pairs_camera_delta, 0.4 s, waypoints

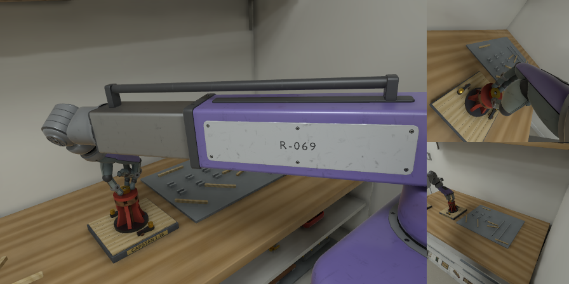R -221 112 759, 6 92 38, 58 -34 74, 18, tips 10 31 121, 24 63 122, 6 64 122, -8 29 64, -17 31 56. Base. Camera 498, -7 -93 -37

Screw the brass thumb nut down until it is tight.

position x=+0 y=+0 z=+0 rotation rx=+1.3 ry=+18.4 rz=+6.7 grip=-15 thumb thumb_x=+13 thumb_y=+29 thumb_z=-14 index index_x=-3 index_y=-14 index_z=-5 middle middle_x=+0 middle_y=-16 middle_z=-7 ring ring_x=+0 ring_y=+0 ring_z=-1 little little_x=+1 little_y=+0 little_z=+1 | base forward=+0 left=+0 turn_left=+0.0
